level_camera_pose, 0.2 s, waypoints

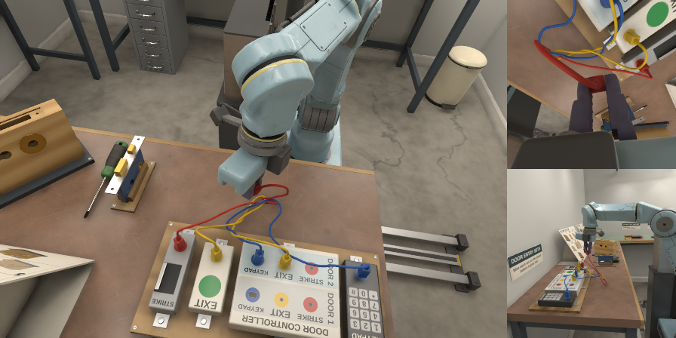R 27 420 307, -5 99 -12, -54 -13 -83, 14. Base. Camera 598, 5 78 63, 100 -6 0
R507605327495599488446487417014 B500500500

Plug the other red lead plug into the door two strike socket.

R517605319508598480440489421000
